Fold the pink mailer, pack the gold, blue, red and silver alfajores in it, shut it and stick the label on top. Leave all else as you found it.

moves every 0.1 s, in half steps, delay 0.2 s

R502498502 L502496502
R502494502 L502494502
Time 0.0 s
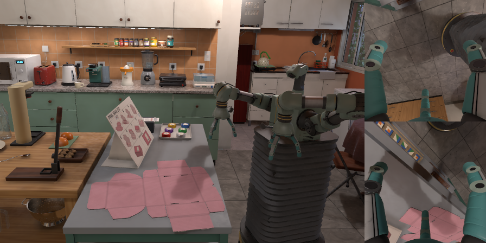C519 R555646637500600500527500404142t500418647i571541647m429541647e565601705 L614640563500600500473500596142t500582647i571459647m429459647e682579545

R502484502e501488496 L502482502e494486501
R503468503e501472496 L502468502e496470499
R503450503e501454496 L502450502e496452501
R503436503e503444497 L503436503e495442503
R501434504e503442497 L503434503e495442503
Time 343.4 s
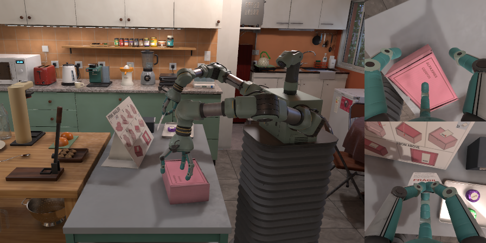C519 R478627665453588496535523591000t500495646i505504647m493504646e554573719 L499640512488599491403486480098t500557646i549471647m451471647e575571501

R530498371500496500500
R530498371
R530498373498496500500
R530498373
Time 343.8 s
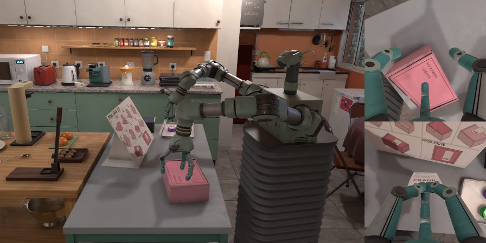C519 R482627644454588495534523591000t500495646i505504647m493504646e547569707 L499640512488599491403486480098t500557646i549471647m451471647e575571501

R530498373498496500500
R530496373
R531498374500496500500
R530498373
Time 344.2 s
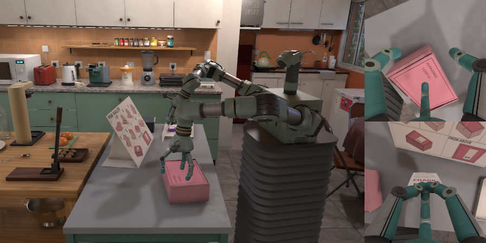C519 R487627622454588494532523592000t500495646i505504647m493504646e541566691 L499641512488599491403486480098t500557646i549471647m451471647e575571501

R530498373500496502500
R530496373
R529496375500496502500
R531498376
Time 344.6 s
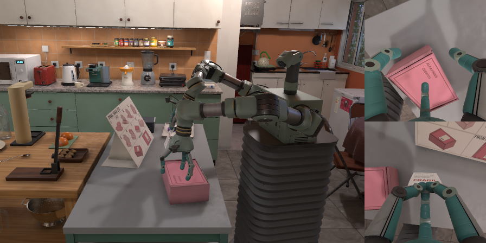C519 R491628603454589493531523592000t500495646i505504647m493504646e537564672 L499641512488599491403486480098t500557646i549471647m451471647e575571501

R529498375498496500500
R529498375498496500500
R529496375
R531498376500496500500
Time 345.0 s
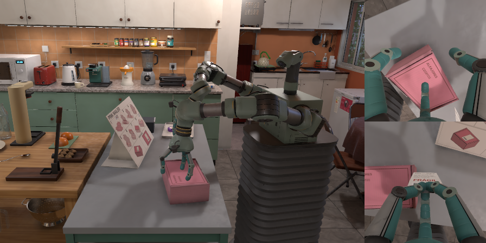C519 R496627579454588492529523593000t500495646i505504647m493504646e537564652 L499641512488599491403486480098t500557646i549471647m451471647e575571501

R531498376
R529498384500496502500
R522496419
R513496458
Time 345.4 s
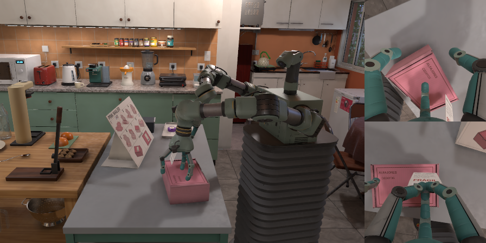C519 R501628558454589492527523593000t500495646i505504647m493504646e541567632 L499641512488599491403486480098t500557646i549471647m451471647e575571501

R504496491
hold
hold
hold
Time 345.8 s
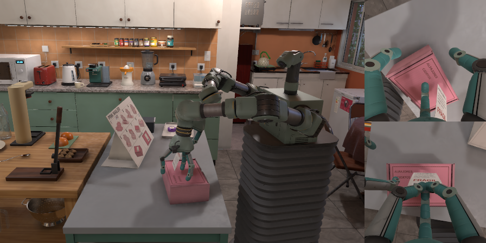C519 R504627547454588491526523594000t500495646i505504647m493504646e545569621 L499641512488599491403486480098t500557646i549471647m451471647e575571502

hold
hold
R503498505
R503498507
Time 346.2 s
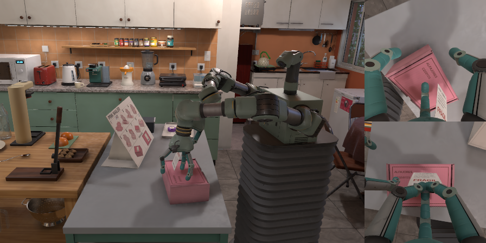C519 R503627547454588491526523594000t500495646i505504647m493504646e545569622 L499641512488599491403486480098t500557646i549471647m451471647e575571501

hold
hold
R503496505
hold
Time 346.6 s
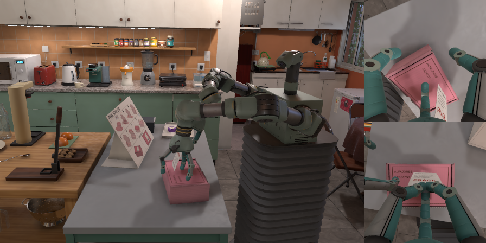C519 R503628547454588491526523594000t500495646i505504647m493504646e545569622 L499641512488599491403486480098t500557646i549471647m451471647e575571501

hold
R507518504498500508500 L488498499
R511538506497500514500 L474500498
R513546505497500514500 L462502504
R511538506 L460504514
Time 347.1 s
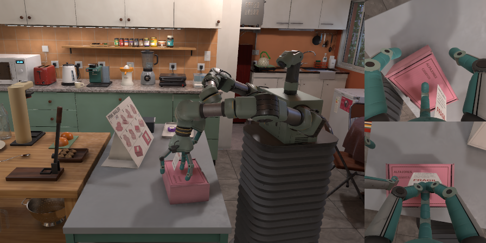C519 R504629548452587491526524594000t500495646i505504647m493504646e545569622 L498641512488599491403486480098t500557646i549471647m451471647e574571502

R517530506 L465504527
R525530507 L471504539
R533534509 L481506557
R535540510 L489510571
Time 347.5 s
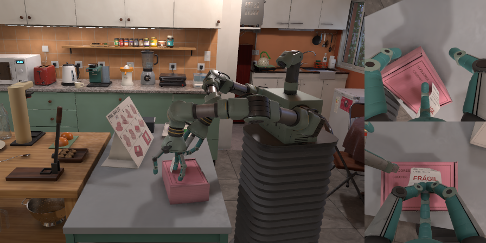C519 R506636548448585490524526593000t500495646i505504647m492504646e543571623 L491642514488599491403487480098t500557646i549471647m451471647e569574507

R531540509 L497516579
R527538508 L500522576
R521532507 L505528562
R515526505 L507532542
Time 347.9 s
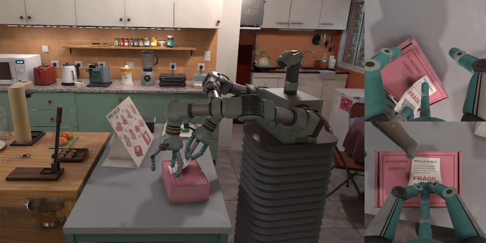C519 R511643549448585490524526593000t500495646i504504647m492504646e542573623 L489644525488599491403486480098t500557646i549471647m451471647e565575513

R510516502 L509532524
L510528512
L507520506
L505514503
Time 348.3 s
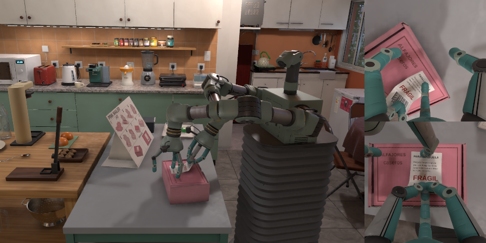C519 R513647550448585490524526593000t500495646i504504647m492504646e542575623 L489650532488599491403486480098t500557646i549471647m451471647e563577515

hold
Lm499500500
hold
hold
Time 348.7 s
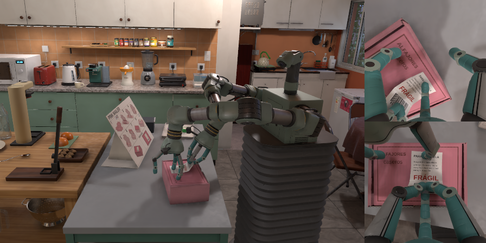C519 R513647549448585490524526593000t500495646i505504647m492504646e542575623 L490651532488599492403486480097t500557646i549471647m452472646e563578515

hold
Ri476485480
Rt500511493i484490487m516491488 L502506500496500501500
Rt500495498i501499496m501500496
Rt500484501i514507500m489506500 Lm498500501
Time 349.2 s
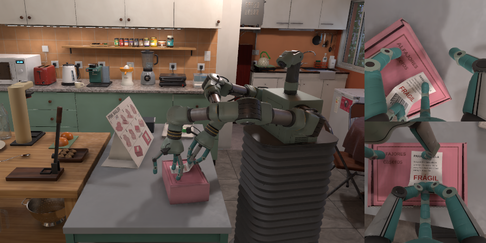C519 R513647549448585490524526593000t500495646i505504647m492504646e542576623 L490651532488599492403487480097t500557646i549471647m451472646e563579515

Rt500483501i514508501m487508501 Lm498500501
Ri513507502m486509502
Rm489507501
L503506503m498500502
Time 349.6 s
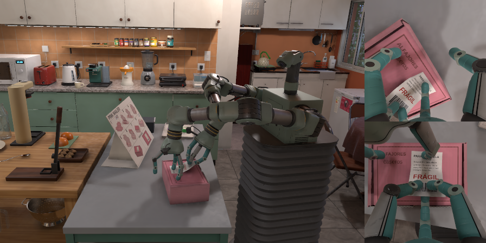C519 R513647549448585490524526593017t500482646i513508646m486508646e542576623 L490651532488599492403486480098t500557646i549471647m451472646e563579515

Ri501501500
hold
Rm498502500
Rm499501500
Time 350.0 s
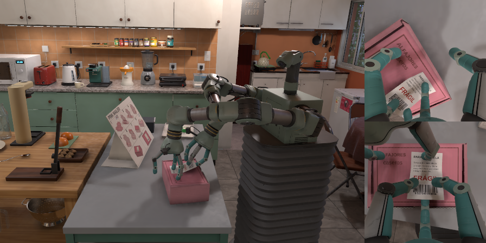C519 R513647549448585490524526593032t500477646i520511647m477513647e542576623 L490651532488599492403486480098t500557646i549471647m451472647e563579515

Rm500501500
Rm501500500
Rm502500500 Lm497499500
Rm502499500
Rm502498500 Lm496499500
R507500506m502498500
